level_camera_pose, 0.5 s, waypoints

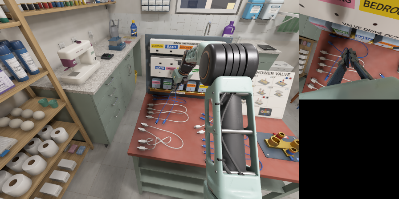R 170 494 700, -10 92 38, 93 -5 36, 3. Base. Camera 636, 0 64 77, 100 0 0
R543624425490592538593495536003 B500500500

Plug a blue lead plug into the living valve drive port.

R532577409494584554594486532000
